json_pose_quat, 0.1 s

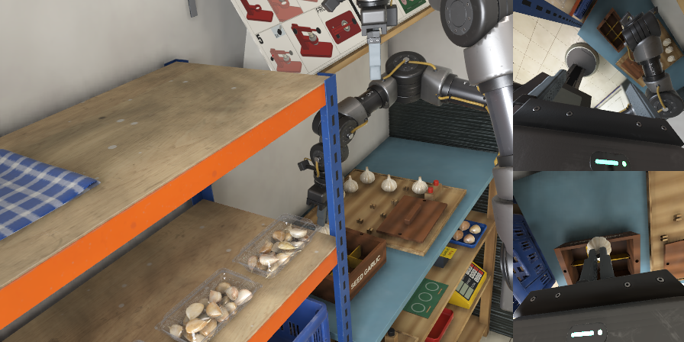R 609 -119 1004, 17 -3 -99, -13 -99 0, 7. L 426 -43 1463, 0 0 -100, 34 -94 0, 110. Base. Camera 53 1015 1811, 49 -75 -45, -86 -49 -12
{"right": {"position": [0.609, -0.119, 1.004], "rotation": [0.007, 0.994, -0.063, 0.086], "gripper": 0.007}, "left": {"position": [0.426, -0.043, 1.463], "rotation": [0.000, -0.985, -0.173, 0.000], "gripper": 0.110}, "base": [0.000, 0.000, 0.000]}

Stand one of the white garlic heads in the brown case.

{"right": {"position": [0.596, -0.062, 1.001], "rotation": [0.006, 0.994, -0.063, 0.086], "gripper": 0.000}}
